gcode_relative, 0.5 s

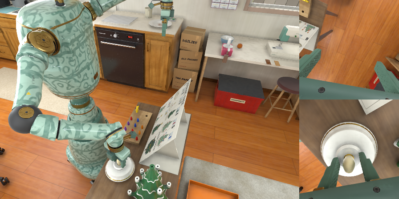R 396 -430 56, 0 1 -100, 87 -49 0, 40. L 517 230 429, 0 0 -100, 0 100 0, 110. Base. Camera 585 -862 824, -10 75 -65, 99 15 2

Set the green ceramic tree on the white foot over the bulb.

T1 G91 G1 X18.6 Y-11.4 Z72.7 A-2.9 B1.6 C11.4 S40.2
